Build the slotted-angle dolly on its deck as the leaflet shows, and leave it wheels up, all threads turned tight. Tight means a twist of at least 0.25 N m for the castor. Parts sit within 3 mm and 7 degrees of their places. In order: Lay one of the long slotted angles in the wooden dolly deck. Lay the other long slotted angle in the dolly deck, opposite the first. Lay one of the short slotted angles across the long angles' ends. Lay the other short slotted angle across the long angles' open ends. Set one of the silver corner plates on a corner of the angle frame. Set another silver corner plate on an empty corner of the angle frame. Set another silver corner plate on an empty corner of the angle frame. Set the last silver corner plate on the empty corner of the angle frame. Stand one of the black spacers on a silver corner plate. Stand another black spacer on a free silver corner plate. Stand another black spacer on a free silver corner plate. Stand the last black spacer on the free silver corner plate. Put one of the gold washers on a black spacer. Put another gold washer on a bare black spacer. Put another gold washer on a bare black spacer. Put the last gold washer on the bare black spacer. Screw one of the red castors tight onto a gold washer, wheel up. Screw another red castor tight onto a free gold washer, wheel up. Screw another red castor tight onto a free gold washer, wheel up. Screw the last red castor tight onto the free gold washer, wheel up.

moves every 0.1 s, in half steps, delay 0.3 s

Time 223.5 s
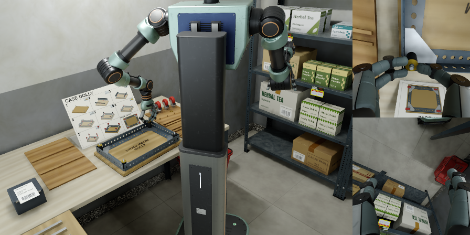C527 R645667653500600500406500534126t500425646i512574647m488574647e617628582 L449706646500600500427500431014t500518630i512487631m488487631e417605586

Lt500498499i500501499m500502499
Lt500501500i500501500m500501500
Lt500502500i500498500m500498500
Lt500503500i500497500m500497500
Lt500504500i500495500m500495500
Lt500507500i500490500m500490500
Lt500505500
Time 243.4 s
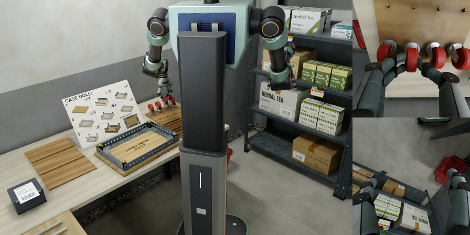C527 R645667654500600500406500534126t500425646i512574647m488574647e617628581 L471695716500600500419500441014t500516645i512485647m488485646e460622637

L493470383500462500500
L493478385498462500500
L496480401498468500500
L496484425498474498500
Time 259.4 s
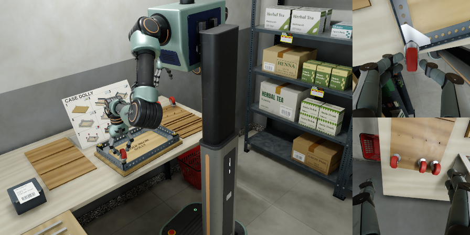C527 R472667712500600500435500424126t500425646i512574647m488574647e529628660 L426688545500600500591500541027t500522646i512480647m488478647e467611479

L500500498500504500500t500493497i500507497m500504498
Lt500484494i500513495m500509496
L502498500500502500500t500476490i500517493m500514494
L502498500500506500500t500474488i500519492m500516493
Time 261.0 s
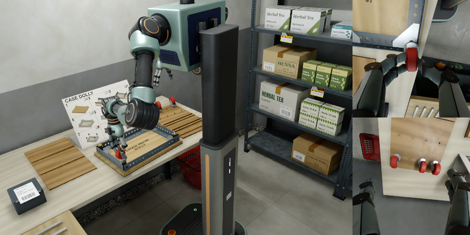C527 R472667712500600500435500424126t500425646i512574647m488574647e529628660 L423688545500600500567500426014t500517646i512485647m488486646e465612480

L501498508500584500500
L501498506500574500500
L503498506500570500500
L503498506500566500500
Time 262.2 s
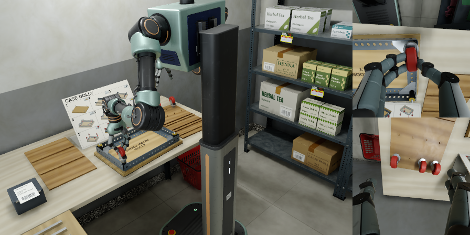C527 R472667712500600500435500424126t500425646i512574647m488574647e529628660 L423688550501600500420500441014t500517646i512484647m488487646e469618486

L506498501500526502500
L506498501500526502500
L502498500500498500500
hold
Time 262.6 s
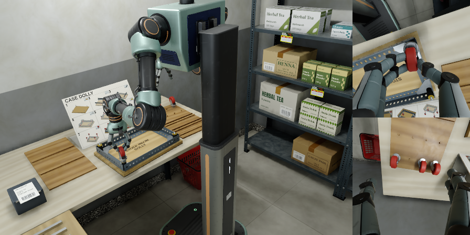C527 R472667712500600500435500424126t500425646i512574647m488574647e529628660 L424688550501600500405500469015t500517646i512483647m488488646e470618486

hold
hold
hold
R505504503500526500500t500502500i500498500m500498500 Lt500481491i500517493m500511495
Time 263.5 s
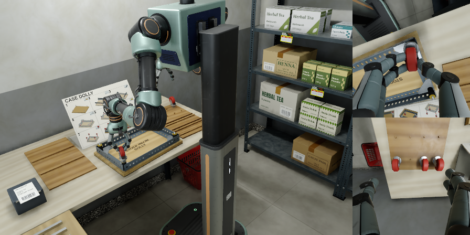C527 R473669713500600500418500443119t500431646i512567647m488567647e530627661 L424688550500600500405500470016t500518646i512483647m488487646e470618486

R513520514502594500500t500505500i500489500m500489500 Lt500510499i500491499m500489500
R512522512502594502500t500506500i500488500m500488500 L502494500t500508499m500489500
R512522510500596502500t500507500i500489500m500489500 L502470498
R512522512500596500500t500508500i500489500m500489500 L502444498
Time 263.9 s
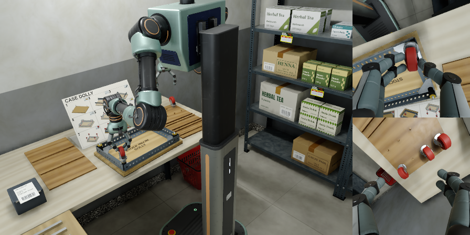C527 R475674715501600499400501507095t500442646i512554647m488554647e532627662 L424688550500600500405500470023t500521646i512480647m488483646e470618486

R512520512500594500500t500508500i500488500m500488500 L502426498i500499500
R512522512500596500500t500509500i500488500m500488500 L502422500
R512522510500596500500t500509500i500488500m500488500 L502436500
R510520510502592500500t500509500i500489500m500489500 L502458500
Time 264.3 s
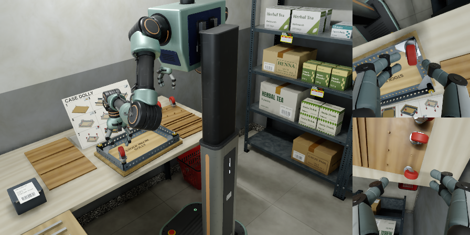C527 R477679718500600500427501569075t500449646i512542647m488542647e534627663 L424681550500600500405500470038t500529645i512473646m488474646e466615483

R512522512502594500500t500510500i500495500m500495500 L504478497
R514522512500594502500t500512500i500495500m500495500 L504492499
R514522512500594502500t500512500
R514522512500594500500t500502499i500496499m500496499 L502498500
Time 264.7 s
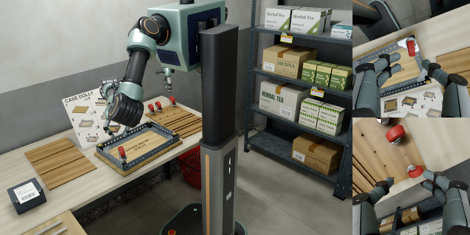C527 R479684721501600500488500599052t500459646i512528647m488528647e535627664 L424669550500600500405500470039t500529645i512473646m488473646e452605476

R510520510500588500500t500509498i500491498m500491498
R510518510500580500500t500503499i500498499m500498499
R507520507502556500500t500510498i500496499m500496499
R505522503500534500500t500501501i500504501m500504501
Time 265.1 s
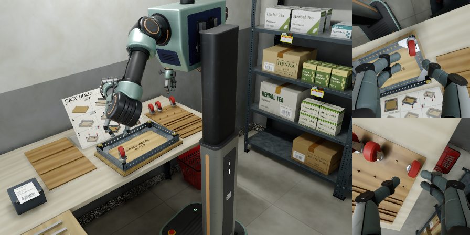C527 R482690724500600500560500580036t500470645i512523646m488523646e536626665 L424668550500600500405500470039t500529645i512473646m488473646e451604475

R502516500500516500500i500504501m500504501
R502504500
hold
hold
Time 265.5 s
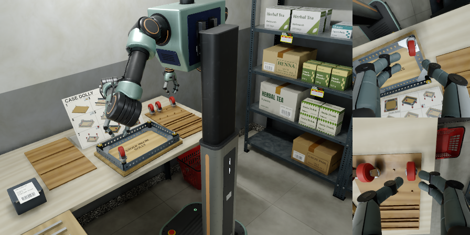C527 R483694725500600499580500560029t500476645i512522646m488522646e535626666 L424669550500600500405500470039t500529645i512473646m488473646e451604475

hold
hold
R504498497
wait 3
R502518500
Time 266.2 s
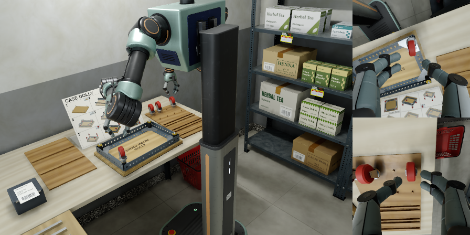C527 R483694725500600500581500559033t500474646i512525647m488525647e535626666 L424669550500600500405500470039t500529645i512473646m488473646e451604475

R502538498
R502542498
R502532498
R502516500
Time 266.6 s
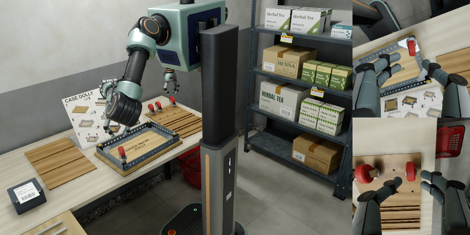C527 R483696725500600500581500559033t500474646i512525647m488525647e535626666 L424669550500600500405500470039t500529645i512473646m488473646e451604475

hold
R502498500
hold
Rt500504500i500496500m500496500
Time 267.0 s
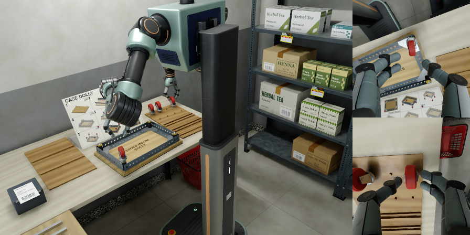C527 R483703724500600500581500559033t500474646i512525647m488525647e533626666 L424669550500600500405500470039t500529645i512473646m488473646e451604475

Rt500512500i500488500m500488500
Rt500512500
Rt500506500i500495500m500495500
Rt500505497i500497498m500497498
Rt500514493i500491495m500491495
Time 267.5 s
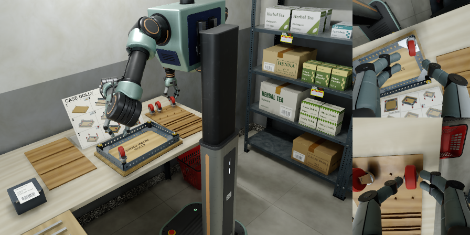C527 R483703724500600500581500559027t500478646i512522647m488522647e533626666 L424669550500600500405500470039t500529645i512473646m488473646e451604475

Rt500521489i500484493m500484493
R502498500500500502500t500521490
R502496498i500483494m500483494
R502492498
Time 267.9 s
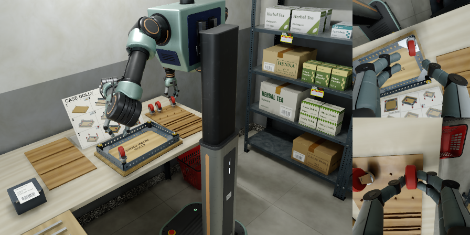C527 R483703724500600500581500559016t500484645i512517646m488517646e533626666 L424669550500600500405500470039t500529645i512473646m488473646e451604475

R502486500
R502482500m500483493
R500476498500498500500
R500464490500484500500
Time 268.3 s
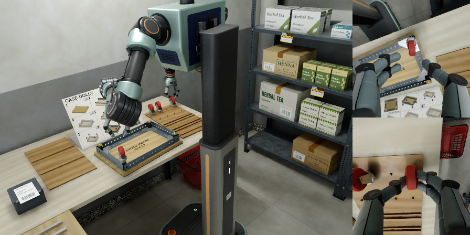C527 R483703724500600500581500559014t500485644i512516646m488516646e534626665 L424669550500600500405500470039t500529645i512473646m488473646e451604475

R500452480500466500500
R499452464500442500500
R498456454500422500500
R494458446500410500500
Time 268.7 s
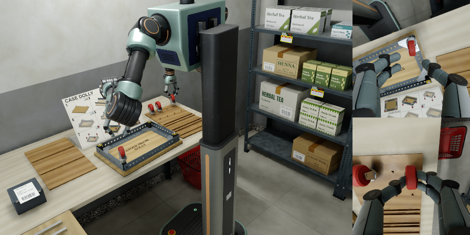C527 R483698724500600500578500563014t500485644i512516646m488516646e535626665 L424669550500600500405500470039t500529645i512473646m488473646e451604475

R495460448500410500500
R495462450500414500500
R498466458500424498500
R498474466500442498500
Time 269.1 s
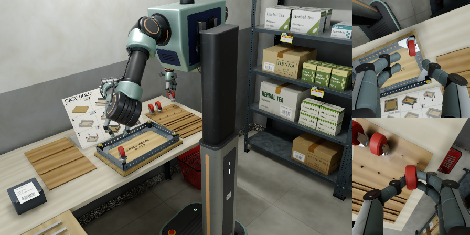C527 R482689715500600500537500593014t500485644i512516646m488516646e539629659 L424669550500600500405500470039t500529645i512473646m488473646e451604475

R500482476500460500500
R500490488500478500500
hold
R502498500
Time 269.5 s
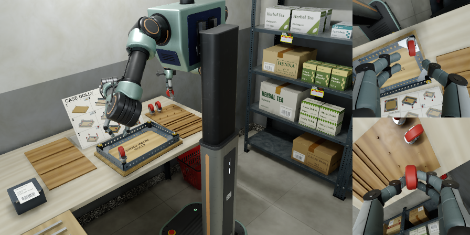C527 R481682705500600501480500598014t500485644i512516646m488516646e540632652 L424669550500600500405500470039t500529645i512473646m488473646e451604475

hold
hold
B499503506
B497508517
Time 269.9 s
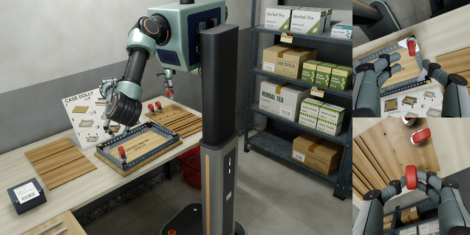C527 R481681705500600500474500597014t500485644i512516646m488516646e540632652 L424669550500600500405500470039t500529645i512473646m488473646e451604475

B494514530
B491519543
B489524552
B487528562
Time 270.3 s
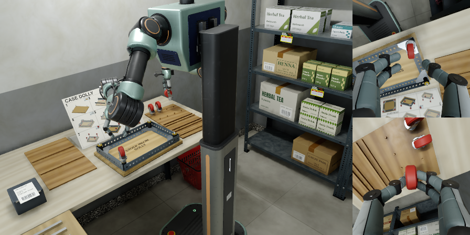C527 R474681701500600500469500595014t500485644i512516646m488516646e536632650 L425668544500600500406500466039t500529645i512473646m488473646e454604469

B486531569
B485533574
B483535579
B483535578
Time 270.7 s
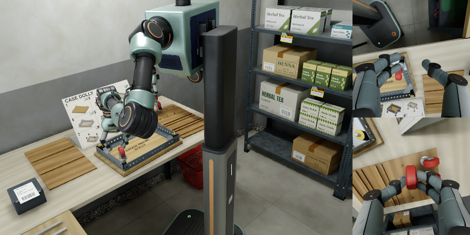C527 R453681681500600500456500590014t500485644i512516646m488516646e523632643 L427669519500600500412500452039t500529645i512473646m488473646e465604453

B484534577
B485533575
B485531570
B487528562
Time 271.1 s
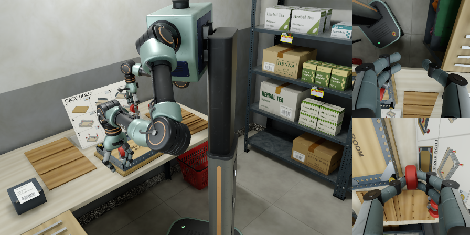C527 R426681647500600501437500577014t500485644i512516646m488516646e504632626 L437669483500600500425500434039t500529645i512473646m488473646e489604428

B489524554
B492519542
R501500506498500500500 B494514532
B497508518
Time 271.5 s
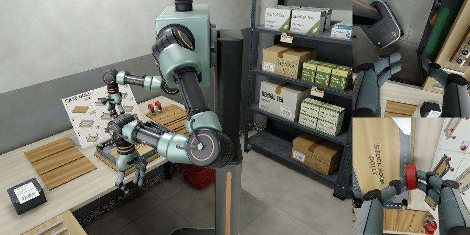C527 R409681613500600501423500563014t500485644i512516646m488516646e489632607 L453669454500600501440500420039t500529645i512473646m488473646e516604411

hold
hold
hold
hold
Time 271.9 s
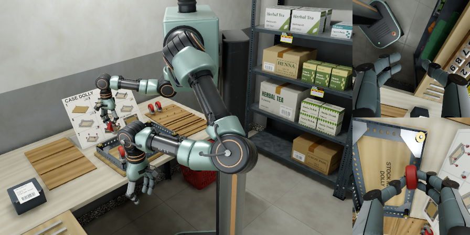C527 R404681598500600500418500557014t500485644i512516646m488516646e483632598 L461669444500600501447500415039t500529645i512473646m488473646e529604405

hold
hold
hold
hold
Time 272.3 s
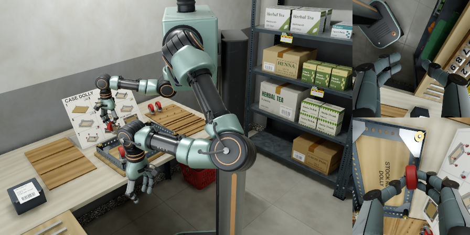C527 R404681600500600500418500557014t500485644i512516646m488516646e483632598 L461669445500600500446500416039t500529645i512473646m488473646e529604405

hold
R489498498500476500500
R475498495500452500500
R461496489500432500500i500483493
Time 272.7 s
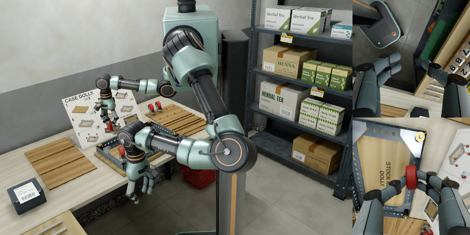C527 R404681599500600500418500557014t500485644i512516646m488516646e483632598 L461669445500600500446500416039t500529645i512473646m488473646e529604405

R457498488500420500500
R455498488500416502500
R455498488500414502500
R460496491500420500500
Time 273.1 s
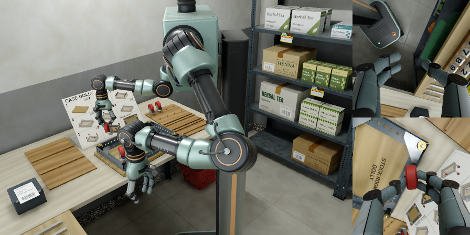C527 R397681597500600500401500516014t500485644i512516646m488516646e476630595 L461669445500600500446500416039t500529645i512473646m488473646e529604405

R464498492500428500500
R474504493500448502500
R483508495500466502500t500519492
hold
